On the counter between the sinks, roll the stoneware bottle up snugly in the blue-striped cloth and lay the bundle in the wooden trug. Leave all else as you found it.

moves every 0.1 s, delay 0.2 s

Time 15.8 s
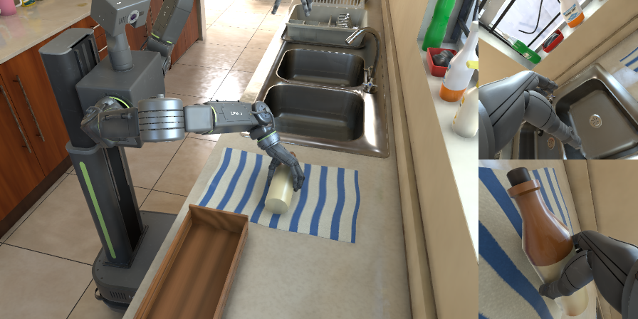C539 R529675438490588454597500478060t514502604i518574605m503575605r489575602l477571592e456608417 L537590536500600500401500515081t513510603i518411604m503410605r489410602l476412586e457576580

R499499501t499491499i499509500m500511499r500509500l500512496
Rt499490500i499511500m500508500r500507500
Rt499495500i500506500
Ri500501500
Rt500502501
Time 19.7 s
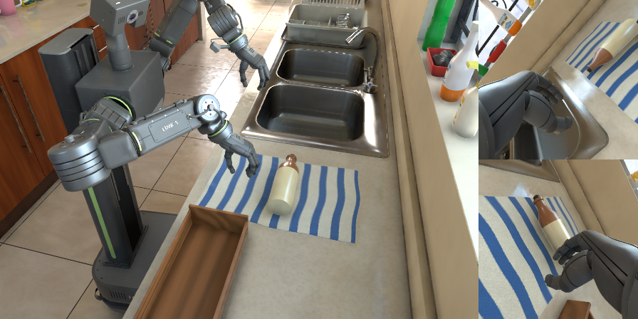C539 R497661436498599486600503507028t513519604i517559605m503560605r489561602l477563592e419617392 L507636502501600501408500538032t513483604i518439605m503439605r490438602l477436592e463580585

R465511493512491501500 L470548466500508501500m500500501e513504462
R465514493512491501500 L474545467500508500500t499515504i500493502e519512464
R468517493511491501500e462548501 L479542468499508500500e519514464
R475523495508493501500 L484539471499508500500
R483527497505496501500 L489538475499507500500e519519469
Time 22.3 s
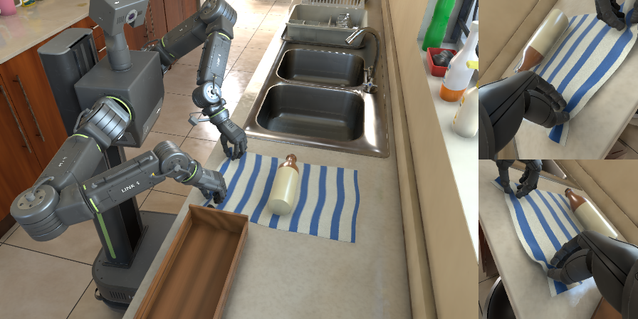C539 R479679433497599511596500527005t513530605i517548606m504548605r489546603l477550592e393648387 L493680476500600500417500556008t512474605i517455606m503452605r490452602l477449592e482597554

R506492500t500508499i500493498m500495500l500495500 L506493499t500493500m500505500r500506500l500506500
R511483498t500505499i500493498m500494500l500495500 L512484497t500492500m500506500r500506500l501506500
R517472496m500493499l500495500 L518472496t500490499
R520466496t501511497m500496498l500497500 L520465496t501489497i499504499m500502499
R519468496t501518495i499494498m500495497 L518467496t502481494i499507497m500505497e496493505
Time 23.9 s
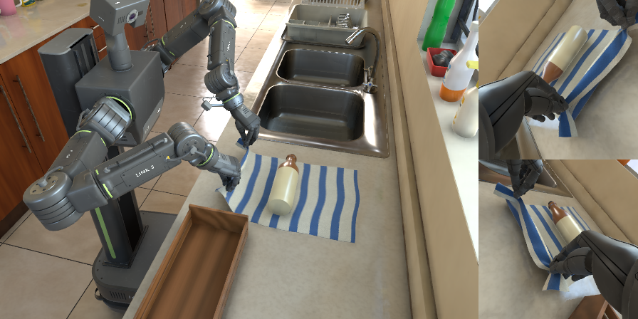C539 R490665430497599511596500527000t512537605i517542605m503544607r489538602l477540592e403638387 L503665473500600500417500556000t512459604i519461605m503459607r490462603l477461592e481595558

hold
L499499501
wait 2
R510494498500501501500 L509494498500499499500
R521488495501502502500 L521489495500498498500
R536482491501504503500 L535483491499496497500
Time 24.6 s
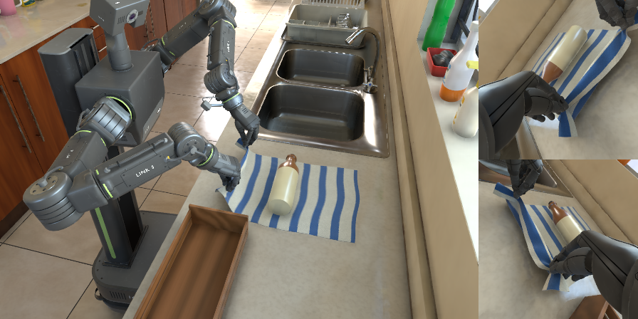C539 R490665430497599511596500527000t512537605i517542605m503544607r489538602l477540592e403638387 L503665473500600500417500556000t512459604i519461605m503459607r490462603l477461592e480594558

R545478488501505504500e540466509 L545479488498495496500e503508488
R552478486500506505500 L551478486497494495500e503510483
R554480485500507505500 L553480486497494494500
R554487486500508505500 L553487486498493494500e510523477
R553495486500508504500 L552495486498493493500e515534477
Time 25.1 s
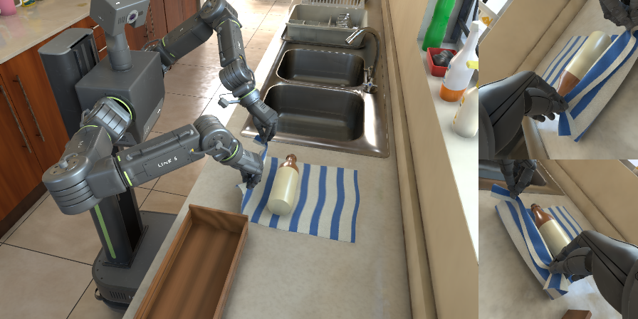C539 R505658426492599513597505522000t512537605i517542605m503544607r489538602l477540592e417626389 L518658468504600498414504551000t512459604i519461605m503459607r490462603l477461592e482597554

R551504487500507504500 L550504486497493493500e518542475
R547511487500507504500 L547511487497493494500e515545476
R540518489500506504500 L540518489497494495500e512545477
R531524492500505503500 L532525492498495495500e509543480
R519529495 L520529495e508539487
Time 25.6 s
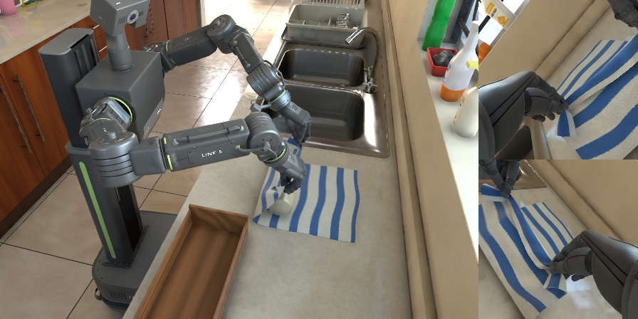C539 R528657419485598516598514511000t512537605i517543606m503544607r489538602l477540592e438618398 L542657461512599496410513542000t512459604i519461605m503459607r490462603l477461592e487611544

R510530497 L511530498e507534493
R504528499 L504529499e506530496
R502524500 L502525500e505527497
R500516500 L501516501
L500508502
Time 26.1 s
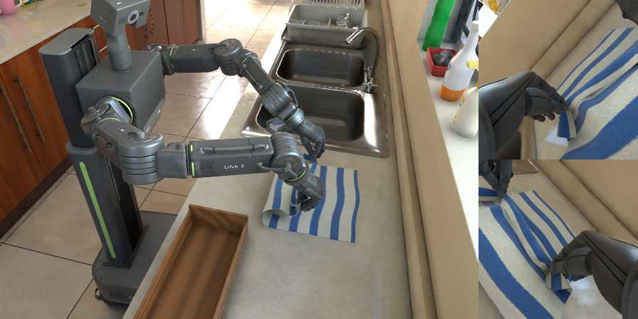C539 R537669416483597517598516507000t512537605i517543606m503544607r489538602l477540592e447622402 L551669458516599495409517538000t512459604i519461605m503459607r490462603l477461592e491627539

R499502501
hold
hold
hold
hold
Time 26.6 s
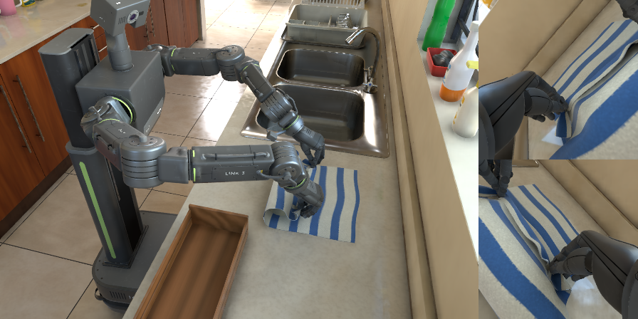C539 R538673416483597517598516507000t512537605i517543606m503544607r489538602l477540592e448624402 L552673458517598495409517538000t512459604i519461605m503459607r490462603l477461592e492631540

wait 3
R501498501t502516494i500491497m500494497r500502501l499502500 L501498501t502490496i498506498m501505497r500497500l499497500
R504497500t501500499i501504500m500505499r499509501l498509501 L503497500t501505500i500495501m500493499r499490501l497491501e499507493
R506496499t501483500i501516501m500517499r499520501l498522501 L505496499t501523501i501482501m500479500r498477501l498477501e498509492
R507493499t501479500i501522500m501520499r500525500l500523500 L506494499t501527501i500478501m501476500r500478500l500477500e497508491
R505481499t500476499i500522499m501519499r500518500 L506483500t502526500i501478500m501483499
R502468502t500486499i500512499m500510499r501511499l501508499 L502472501t500514499i498486499m501492498r501491499l501492499
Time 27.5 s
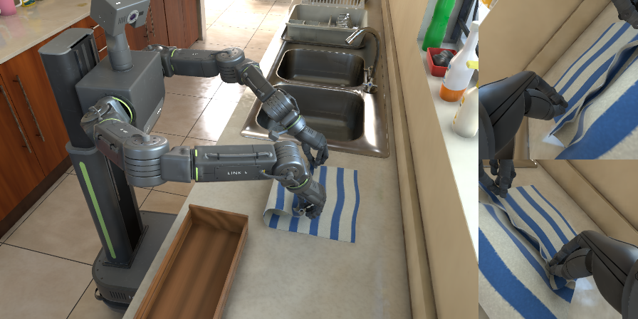C539 R540672416483597517598516507008t513531605i518550606m503553606r488551603l475553593e449624403 L553672458517598495409517538005t511468605i519453606m503447607r488448604l474447593e492633538

R496458510498503497500i499504499m500503499l501505499 L497459505500501500500r501495499l501495499
R489458519497506494500t500498500 L492453511500502501500t500502500
R482470529494509490500i500499500m500499500e473476490 L482456522501506502500e504473528
R476485537493511487500 L471464533502510503500r500499500e509474547
R474496542492512485500e471488488 L464472543502512504500e510478559
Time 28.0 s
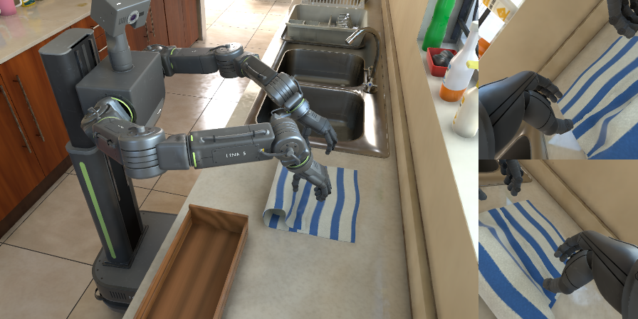C539 R539658419488598515599512502040t513513605i517566605m503566605r489566602l477567592e448619404 L553658459516599495410516540041t512488604i517434605m504434605r490435602l477433592e491628538

R474500543493512485500e479495491 L461477547502513505500e507484561
R479500536495510488500 L460478547503513505500e502486558
R485500526497507491500 L460478546503513505500e496483556
R491500515498504495500 L460478546503514506500e490478553
L460478547503514506500e488481551
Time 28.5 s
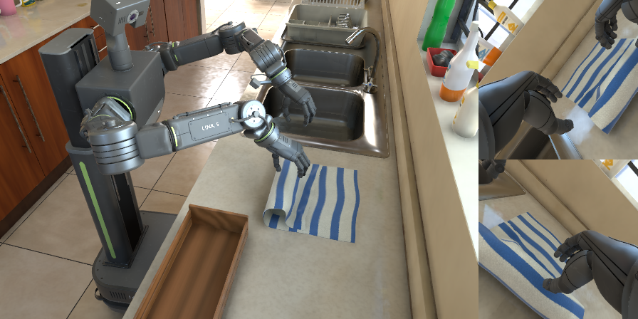C539 R530657435510599504598491485040t513513605i518565605m503566605r489566602l477568591e436613400 L538646477510599496418511556041t512488604i517434605m504434605r490434602l477432592e494618562

L461479546503513506500e485482548
L463480543503512505500e483484543
L469484536503510505500e485488534
L476488527502508504500e487491525
L486493516
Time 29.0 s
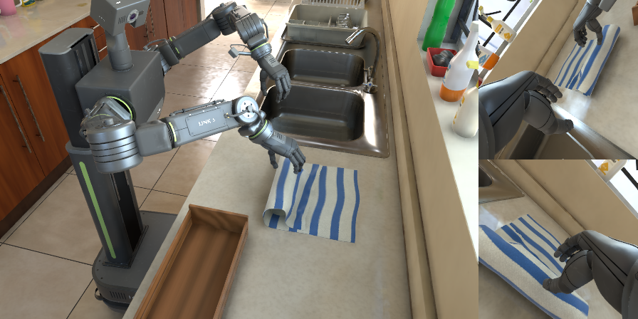C539 R529657437513599502598487483040t513513605i518565605m503566605r489566602l477568591e436612400 L521637497503600499430503571041t512488604i517434605m504434605r490434602l477432592e488610585

hold
hold
hold
hold
Ri500501500
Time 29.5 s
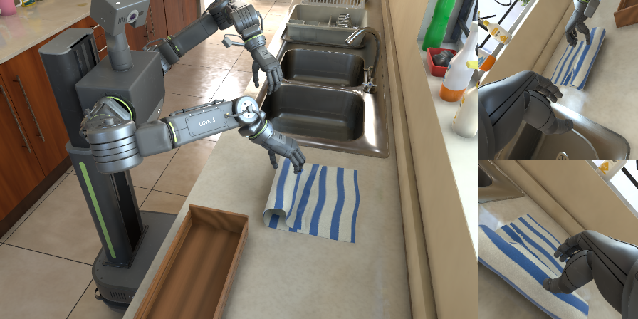C539 R529657437513599502598488483040t513513605i518565605m503566605r489566602l477568591e436612400 L517635502500600500434500575041t512488604i517434605m504434605r490434602l477432592e485607592

Rt513505500i500509500m500504501r500501500
Rt535524494i502528496m500520502r500510501l499503500
Rt545543481i504545484m500540497r498530497l496511498
Rt533556467i504541480m500552485r497546487l493523491
Rt506555461i503527482m500539483r497541483l492529484
Rt490538472i501513489m500521487r498523487l494523484
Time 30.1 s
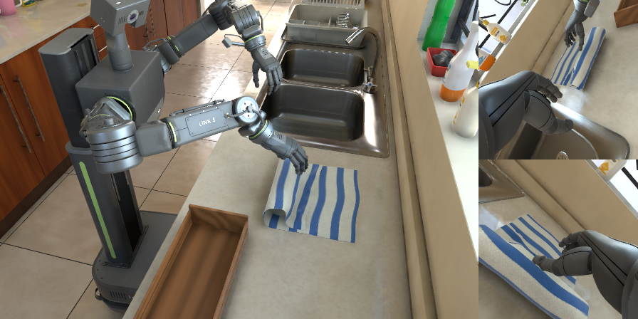C539 R529657437513599502598488483045t553539596i520600598m503593606r488585602l475574591e436612400 L517635502500600500434500575041t512488604i517434605m504434605r490434602l477432592e485607592

Rt486520486i501506494m500509492r499509493l496514488
Rt492507496i500503496m500505495r499506493
R498501501500500499500t495503499i500502498m500505495l499503497
R493507502499502497500t497501500l500501498
R487516504497504495500t498500501l500501498e496512493
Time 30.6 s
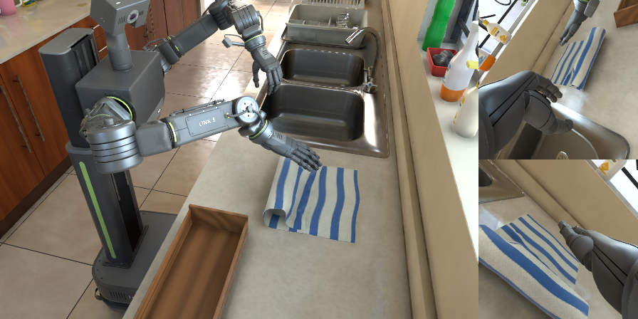C539 R529657437513599502598488483024t549586562i522620582m503626588r485619584l467603572e436612400 L517635502500600500434500575041t512488604i517434605m504434605r490434602l477432592e485607592

R479527506496506492500t499500500r500501500e494520489
R474535507495507489500
R473537508495507488500l500501498
R475536508495506489500
R483530507497504493500
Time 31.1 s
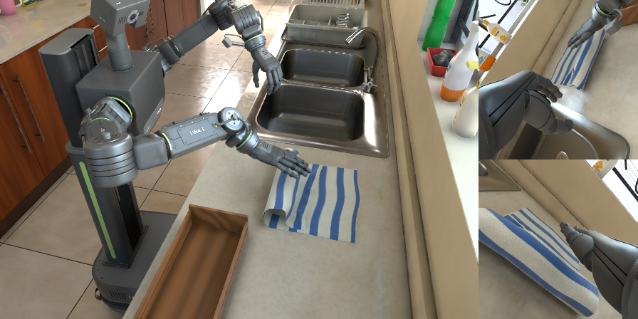C539 R522667439524597496594476476025t546587562i522621581m503629586r485622581l467602573e433618396 L517635502500600500434500575041t512488604i517434605m504434605r490434602l477432592e485607592

R492523504
R503514500499501499500 L499499501
R513507497
R528504492
R541503488r500500499l499500500
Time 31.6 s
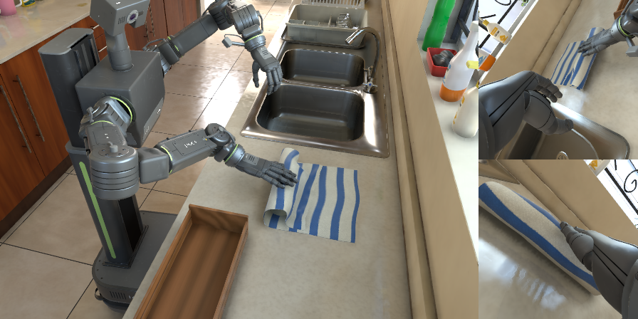C539 R518678440532594490590467473025t546587562i522621581m503629586r485622582l467604571e434625394 L516634502500600500434500575041t512488604i517434605m504434605r490434602l477432592e485607592

R550503485l499500500
R552503484t502499501r501500500l498501498
R553502484t500499502l499502497
R553503484t500499503r500500501l500501498
R553504484
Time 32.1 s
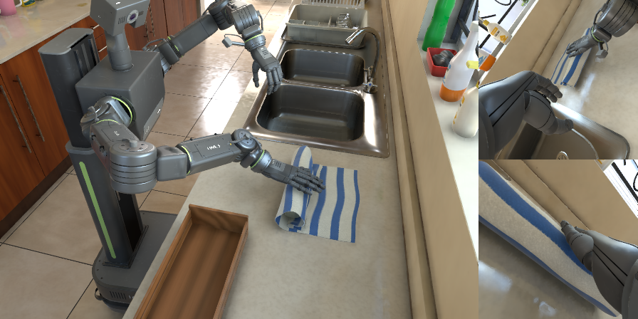C539 R537678435532594491590467473024t547588560i522621581m503629586r485622581l466604571e443625399 L516634502500600500434500575041t512488604i517434605m504434605r490434602l477432592e485607592

R552504484t499499503
R544505486t498500502r500501499l500501498e528504523
R535505488t499500501
R523503492l500501498
R514500495
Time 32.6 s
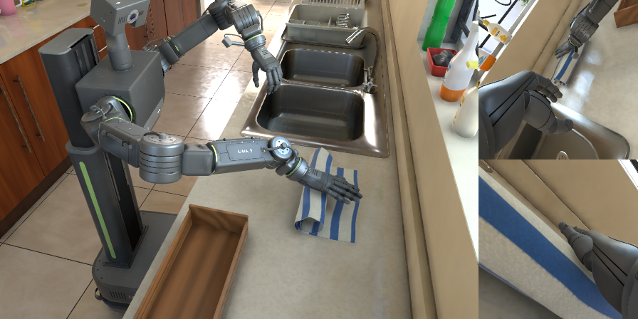C539 R559680428530595491591468473025t547587564i522621581m503629586r485622581l467603572e455627407 L517634502500600500434500575041t512488604i517434605m504434605r490434602l477432592e485607592

R507492497
R502484499
R486481504t501500499
R467483510
R453487515t500501499e471489478
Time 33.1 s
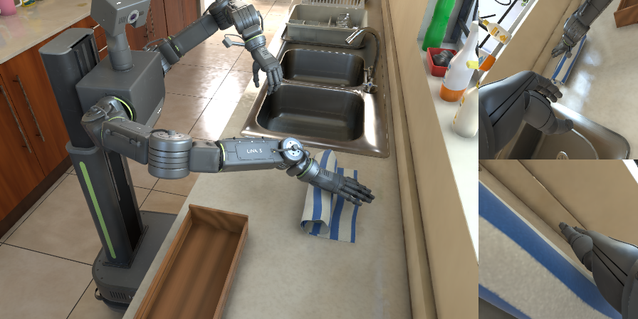C539 R564678426531595490591468473025t547587564i522621581m503629586r485623581l467602573e459627411 L517635502500600500434500575041t512488604i517434605m504434605r490434602l477432592e485607592

R448488516e470489479
R455490514
R465493511
R480496506t497501500
R490498503
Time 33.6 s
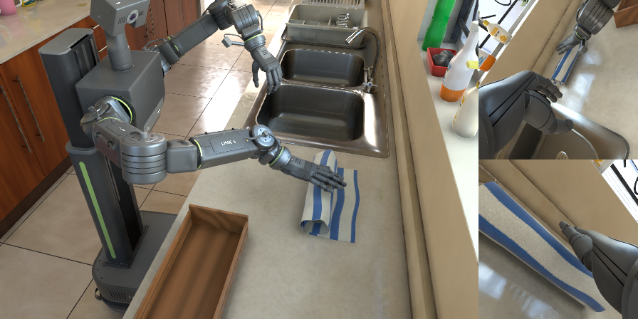C539 R545672432532594490590466473025t547587563i522621581m503629586r485623581l467602573e448623403 L516634502500600500434500575041t512488604i517434605m504434605r490434602l477432592e485607592

hold
Rt502499500
Rt502499500
R499501501
R496511501500499500500
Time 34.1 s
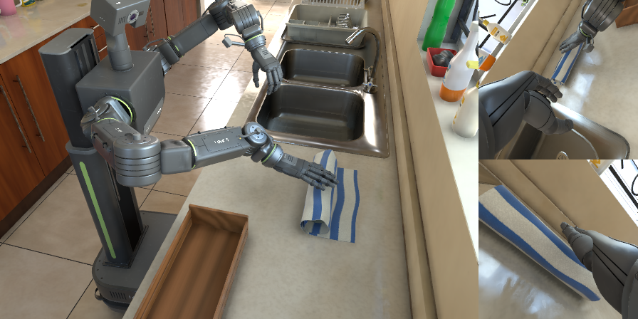C539 R541672433532594490590467473024t545588563i522621581m503629586r485623581l467602573e445622401 L517634502500600500434500575041t512488604i517434605m504434605r490434602l477432592e485607592

R495521502
R502520499500499501500l500501498
R513512497l499502497
R532505491e521500515
R548504487l499501499e531502523
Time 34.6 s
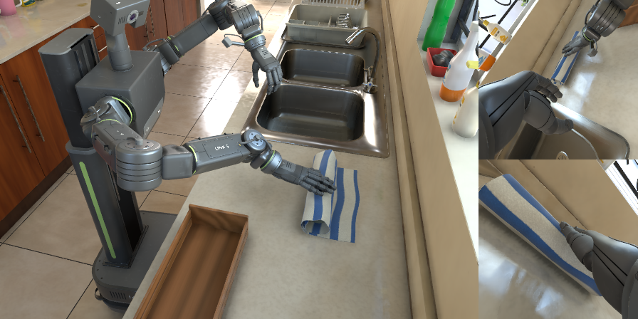C539 R542677433531594491591467474025t546587563i522621581m503629586r485623581l467604571e445625400 L516634502500600500434500575041t512488604i517434605m504434605r490434602l477432592e485607592

R559504483t499500500e538505530
R562505483t500499502e540509535
R554504485
R542503488500500499500t502498503
R527503492t501499503
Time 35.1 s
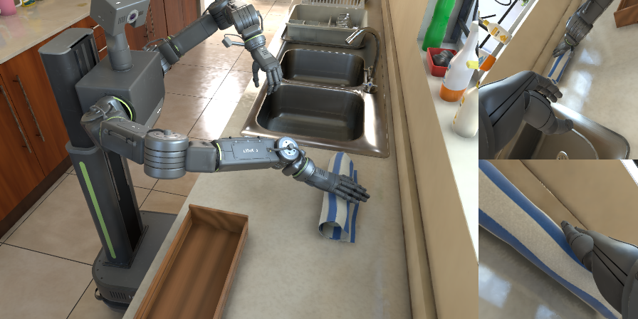C539 R564679426530595491591469474024t546588561i522621581m503629586r485623581l466605570e458626410 L517634502500600500434500575041t512488604i517434605m504434605r490434602l477432592e485607592

R516501495
R509494497
R503487498t498500501
R490484502t498501500
R475485507t499501499e484484485
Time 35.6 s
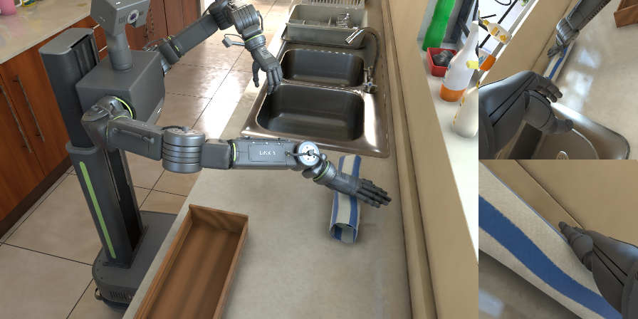C539 R574678424531595492591468474026t547586564i522621581m503629586r485623581l466605569e466629418 L517635502500600500434500575041t512488604i517434605m504434605r490434602l477432592e485607592

R465488510t500501499
R462491511
R468493510t501500499
R476495508t499500500
R485496505t501500500
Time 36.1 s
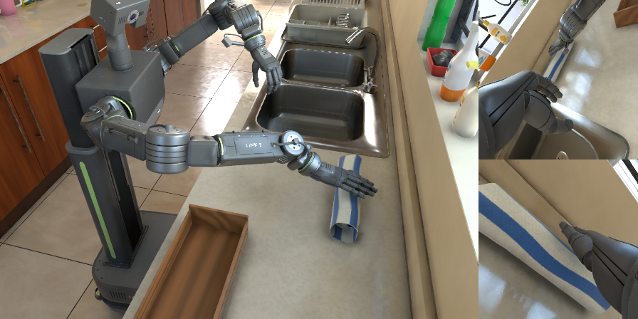C539 R563673427532594491591467474025t547587563i522621581m503629586r485623581l466605569e459624412 L516634502500600500434500575041t512488604i517434605m504434605r490434602l477432592e485607592

Rt501500500
Rt501500500
hold
Rt501500500
R499502501
R498512501
